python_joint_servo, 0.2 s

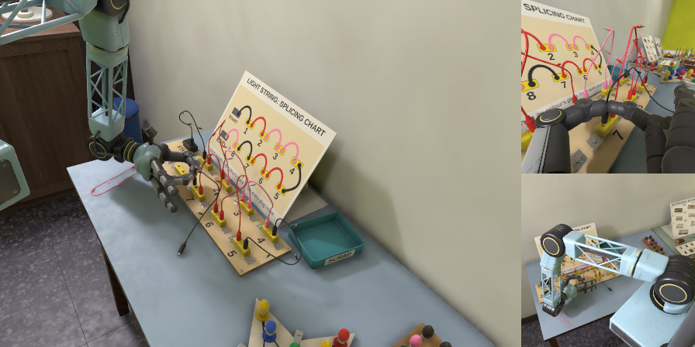R joints -16 86 12 92 93 -96 89, 634 -18 84, 23 -97 -11, -97 -23 -1, 0, tips 0 -13 158, 30 114 166, 0 7 161, -30 113 166. Torso joints 712. Base. Camera -15 -559 751, 70 36 -61, 52 -85 9
arm.servo_j([-0.275, 1.504, 0.204, 1.602, 1.626, -1.669, 1.557])
arm.gripper.move(0.000)
arm.move_thumb(0.000, -0.013, 0.158)
arm.move_index(0.030, 0.114, 0.166)
arm.move_middle(0.000, 0.007, 0.161)
arm.move_ring(-0.030, 0.113, 0.166)
torso.move(0.712)
base.move(0.000, 0.000, 0.000)

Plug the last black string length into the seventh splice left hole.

arm.servo_j([-0.273, 1.508, 0.202, 1.598, 1.624, -1.666, 1.557])
arm.move_thumb(0.000, -0.011, 0.156)
arm.move_middle(0.000, 0.001, 0.157)
